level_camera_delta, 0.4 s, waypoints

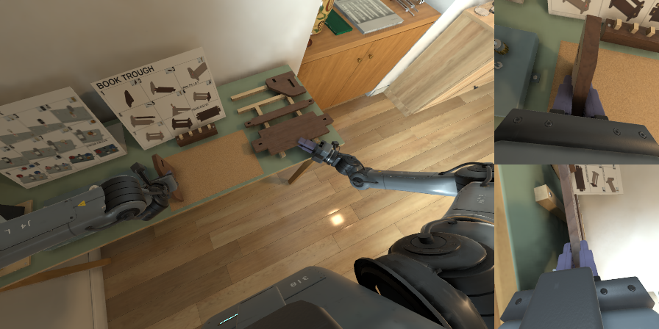R 244 660 359, -82 10 56, -5 -99 11, 14. L -306 599 182, -25 77 59, 92 0 40, 18. Base. Camera 703, 0 93 36, 100 0 0

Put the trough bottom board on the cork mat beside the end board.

R373480435513501506486 L500500500500500500482 B500500500
